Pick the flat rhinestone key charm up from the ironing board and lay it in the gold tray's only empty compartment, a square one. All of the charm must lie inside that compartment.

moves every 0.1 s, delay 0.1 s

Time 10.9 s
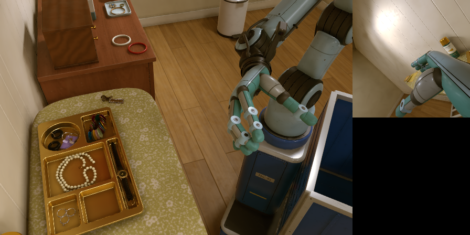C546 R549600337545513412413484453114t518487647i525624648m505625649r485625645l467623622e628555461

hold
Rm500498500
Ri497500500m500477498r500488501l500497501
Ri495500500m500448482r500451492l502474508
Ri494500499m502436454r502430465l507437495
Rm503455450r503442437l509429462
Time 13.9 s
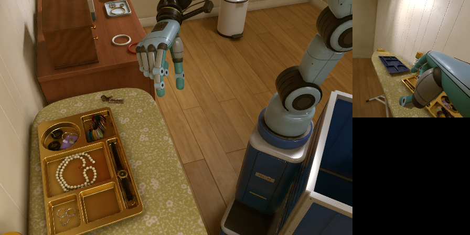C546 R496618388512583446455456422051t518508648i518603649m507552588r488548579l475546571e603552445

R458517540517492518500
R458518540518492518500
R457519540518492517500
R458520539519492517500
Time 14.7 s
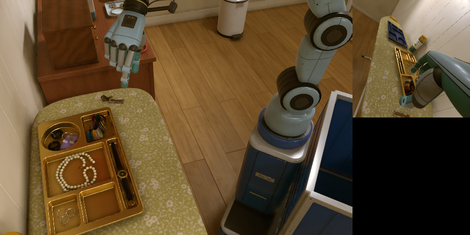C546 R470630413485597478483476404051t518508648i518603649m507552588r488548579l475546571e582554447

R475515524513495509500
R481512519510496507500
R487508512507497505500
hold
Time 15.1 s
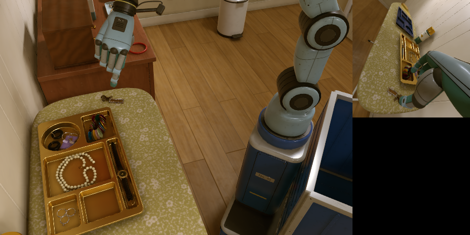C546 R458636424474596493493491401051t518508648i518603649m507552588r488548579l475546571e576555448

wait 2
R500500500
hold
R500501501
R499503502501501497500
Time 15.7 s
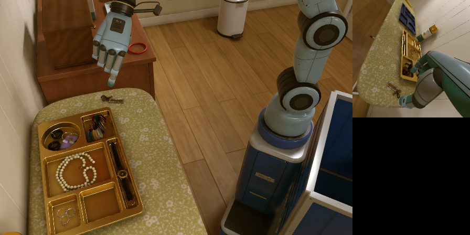C546 R456637425472596496494495400051t518508648i518603649m507552588r488548579l475546571e575556448

R497506505502501493500
R494510507503501489500
R492514509503500486500
R491520511504500483500
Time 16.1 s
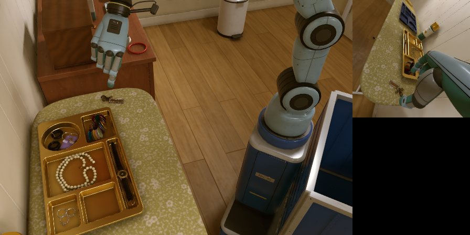C546 R456639427479598498493497400051t518508648i518603649m507552588r488548579l475546571e571556448

R490525511504501482500
R492531509504501485500
R494534506503501490500
R497533504502500495500
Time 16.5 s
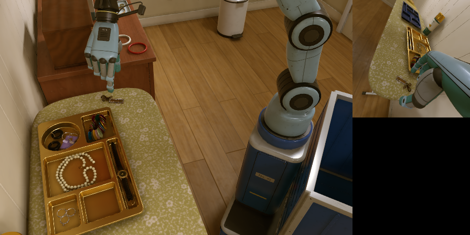C546 R454646430496600502493502400051t518508648i518603649m507552588r488548579l475546571e559561449

R499529502
R500522501
R500515500
R500508500500500500500
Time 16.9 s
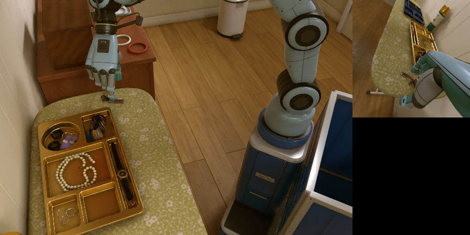C546 R453656431500600504493504400051t518508648i518603649m507552588r488548579l475546571e554563450

R500504500
hold
hold
hold
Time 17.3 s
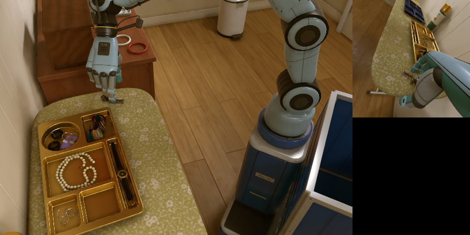C546 R453658431500600504493504400051t518508648i518603649m507552588r488548579l475546571e553564450

hold
R500501500
R500503499
R500505499
R501507499
R501507500
R501508500
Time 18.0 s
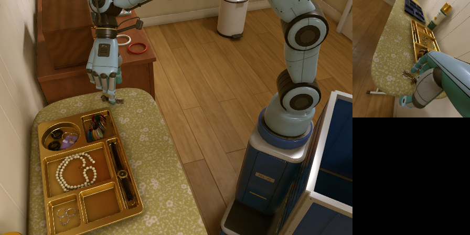C546 R453659431500600504493504400051t518508648i518603649m507552588r488548579l475546571e553564450

R500507500
R500500500
Ri499501500
hold
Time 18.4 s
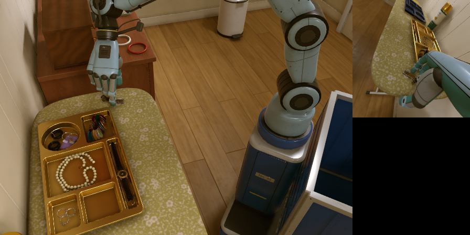C546 R453661431500600503493503400051t518508648i518602649m507552588r488548579l475546571e552564450

hold
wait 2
R500500504
R501500507
R501500511
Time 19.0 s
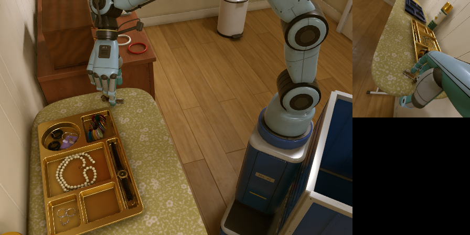C546 R453660431500600504493504400052t518508648i517604649m507552588r488548579l475546571e552564450

R501500512
R501500512
R501500511
R500497507
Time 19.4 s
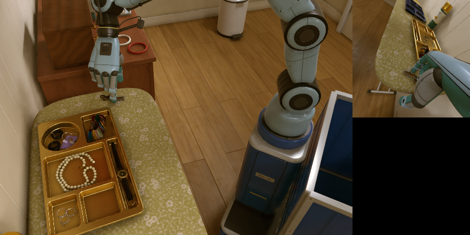C546 R454660435500600503493503400052t518508648i517604649m507552588r488548579l475546571e553564451

R500495504
R500494501
hold
hold
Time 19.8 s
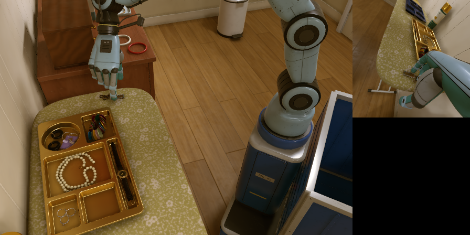C546 R454659436500600504493504400052t518508648i517604649m507552588r488548579l475546571e553564452

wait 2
R499500498499498500500t500503500i501496499
R499500496499496500500t500506496i500493493
R498500494499495500500t500509488i500490487
R498500494499495500500t501511482i501491484
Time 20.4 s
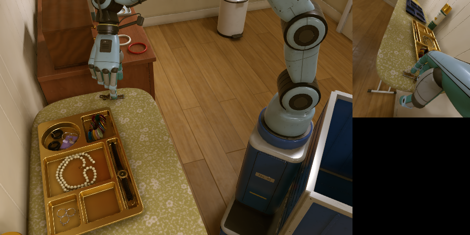C546 R454659436500600503494503400046t518511647i518599647m507552588r488548579l475546571e552564452

R498500494499495500500t501508485i502491488
R499500494499494499500t501508491i502491494
R499501493499494499500t501508497i501490498
R498502493500494500500t501509499i501494500
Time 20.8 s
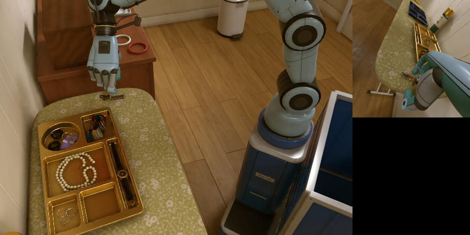C546 R453659434500600502500502400027t519524629i520586630m507552588r488548579l475546571e550565451

R498503494500495500500t501507500i501495500
R498503494499495500500t500503500
R499504494499495500500
R498505494499495500500t500501500
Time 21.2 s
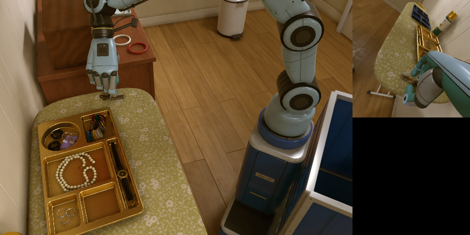C546 R453660432500600502506502400015t520533628i521578630m507552588r488548579l475546571e548566451

R498506494499494500500t500499499i500498499
R498506494499494500500t501505497i501493497m500500497r500500497l500501498
R499506494499494500500t500501500i499500500m500501500r500500499l500501500
R499506494499495500500t500504499i500497499m500500499r500500499l500500499
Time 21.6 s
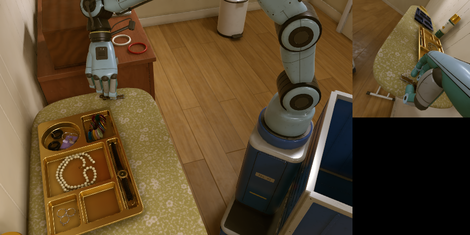C546 R452661430500600501512501401012t520534627i521575629m507552588r488548578l475546571e546568450

R498507494499495500500t500499501i499503501m500500502r500500501l500500501
R498507494500495500500r500500501
R499505495500496500500t500498501
R500502497
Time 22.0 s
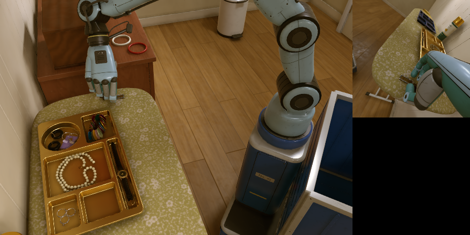C546 R451664428500600500518500402011t520535627i521576629m507552588r488548578l474547571e543569449

R500500499
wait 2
R500501500
R500503501
R500504501
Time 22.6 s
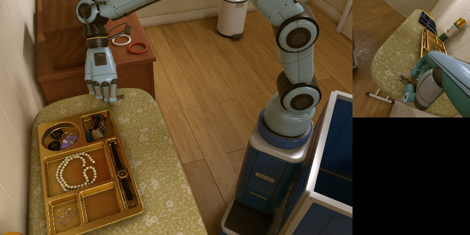C546 R451664427500600500520500402012t520534628i521577629m507552588r488548578l474547571e542570449

R501505501
R501505500
R501506500
R500506500
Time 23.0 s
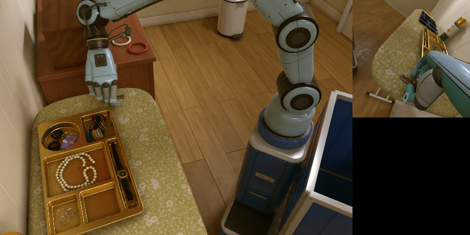C546 R451666427500600500520500402012t520534628i521577629m507552588r488548578l474547571e542570449

R500506500
R500500500i500501501
hold
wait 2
R500500500i499501501
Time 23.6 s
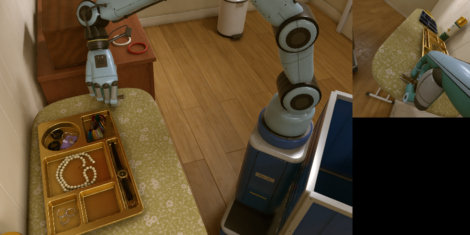C546 R451666427500600500520500402012t520534628i521577629m507552588r488548578l474547571e542570449

hold
Rt500502500i500499501
Rt500505500i500496501
Ri500495500
Ri501495500
Ri501495500
Rt500501500i500495500
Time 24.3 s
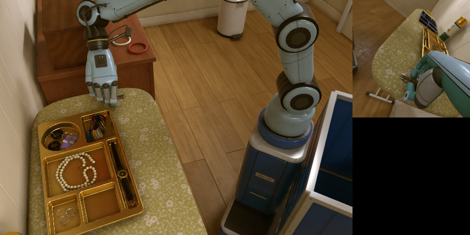C546 R451666427500600500520500402006t521539628i521572629m507552588r488548578l474547571e542570449

Rt500502500i500495500
Rt500500499i500499499
Rt501503498i501497498m500500498r500500498l501500498
Rt501506497i501495497m500500496r500500497l501500497
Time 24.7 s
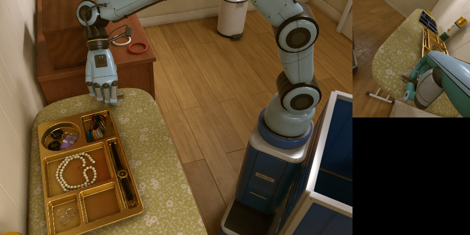C546 R451666427500600500520500402004t520539628i522569630m507552588r488548578l474547571e542570449

Ri501494498r500500496
Rm500500496r500500497l500500497
Rt501507497i501493497m500500496r500501497
R500501500t501508497r500501497l500501498
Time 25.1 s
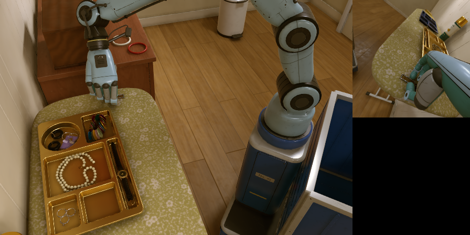C546 R451666427500600500520500402004t521539628i522569630m508552584r488548575l475547567e542570449

Ri501492496m500500497l500501498
Rt501509496r500501498l500501498
Rt501510496i502491496m500501498r500501498l500501498
R500499500
R500496500500500501500t501511495i502490495m500501498r499501498
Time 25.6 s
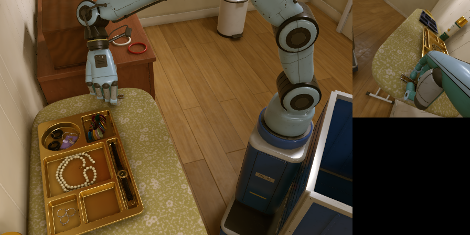C546 R451666427500600500520500402004t521539628i522569630m508552579r488549571l474548564e542570449

R501489500499500503500
R501479499499500505500t501513494i502488494m500500498r500501498l500500499
R502467496499501507500
R502457491498502510500t502514493i502487493m500500498r500501498l501501498
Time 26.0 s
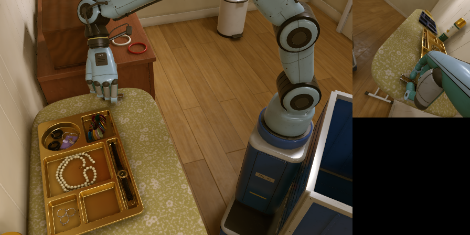C546 R451664427499600499520500402004t521539628i522569630m508553578r488550569l474549563e544569449

R503450481497504512500
R504448470496506514500
R505455457495508513500
R505466446493510512500
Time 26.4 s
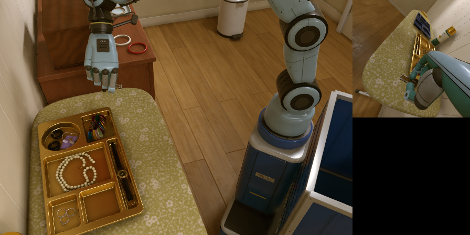C546 R451649422486599497517500401004t521539628i522569630m508553576r488551567l474550561e554563447

R505479438492511509500
R504489434492512506500
R504496432492513503500
R503499431492513500500
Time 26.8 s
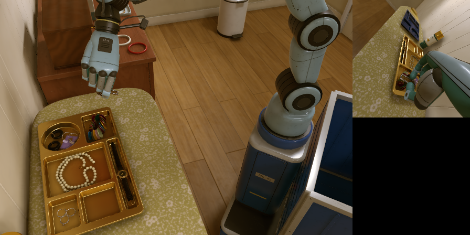C546 R452640404475596493506494400004t521539628i522569630m508553575r488551567l474550561e566558443

R502500431493514498500
R502501430494514494500
R501501430496514491500
R501501430498514487500
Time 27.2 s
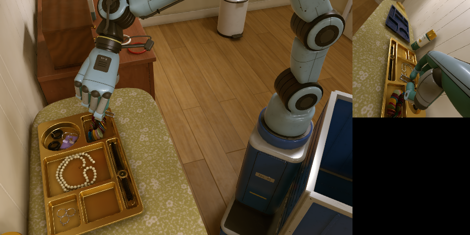C546 R453640382475596490490487401004t521539628i522569630m508553575r488551567l474550561e569557438

R500502431500514484500
R499503432501514482500
R499508434502513482500
R499513437503512482500
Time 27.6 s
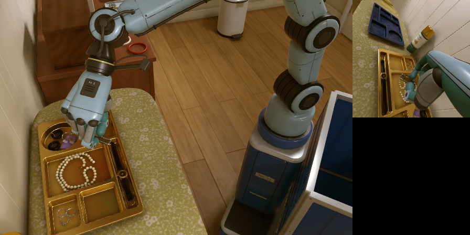C546 R454640361489599492473490404004t521539628i522569630m508553575r488551567l474550561e563559430

R499519444504510484500
R499523453504507486500
R499524464503504489500
R500522475502502492500
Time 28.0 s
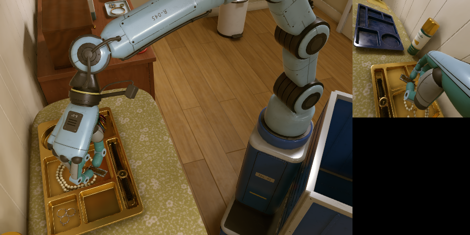C546 R454645342507600497461500408004t521539628i522569630m508553575r488551567l474550561e553565419

R500517484502501495500
hold
hold
R500501499
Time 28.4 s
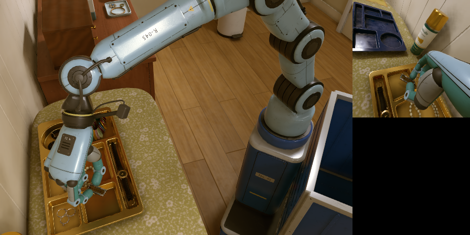C546 R454651335515599499460505409004t521539628i522569630m508553575r488551567l474550561e548569414

R500501500499500500500
hold
hold
hold
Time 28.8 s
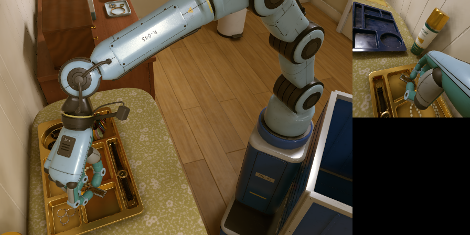C546 R454652335515599499460505409004t521539628i522569630m508553575r488551567l474550561e548569414

hold
hold
hold
hold
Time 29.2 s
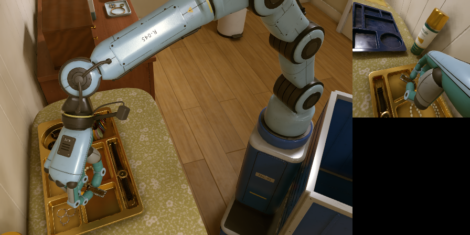C546 R454652335515599499460505409004t521539628i522569630m508553575r488551567l474550561e548569414

hold
hold
hold
hold
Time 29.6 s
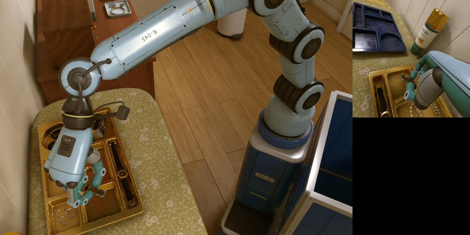C546 R454652335515599499460505409004t521539628i522569630m508553575r488551567l474550561e548569414

hold
hold
hold
hold
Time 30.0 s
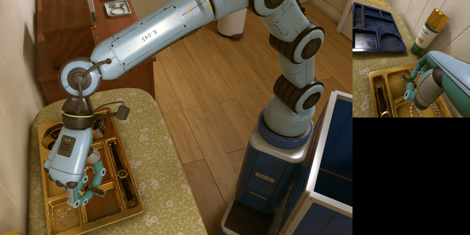C546 R454652335515599499460505409004t521539628i522569630m508553575r488551567l474550561e548569414

hold
hold
R501503500501500501500
R501507500502500503500
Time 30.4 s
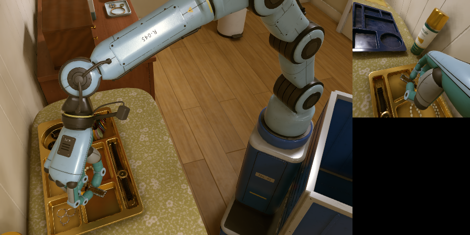C546 R454652335515599499460505409004t521539628i522569630m508553575r488551567l474550561e548569414

R502513500504500504500
R502516500505500505500
R502517499507500505500
R503517498509500505500
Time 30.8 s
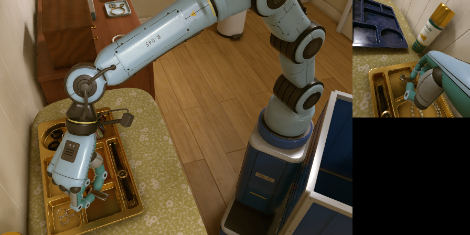C546 R455656335511599503459507409004t521539628i522569630m508553575r488551567l474550561e549569414

R505516495509499505500
R508514493507499504500
R509512492502499503500
R509510492497500503500
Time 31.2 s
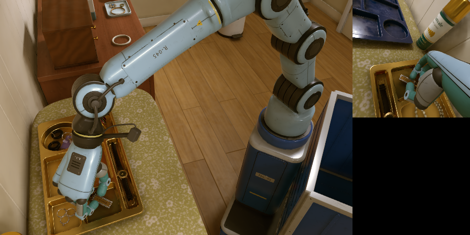C546 R456661334506599511460513409004t521539628i522569630m508553575r488551567l474550561e550569411

R506509494493500504500
R504508497491500504500
R501507500492500504500
R500506501494500503500
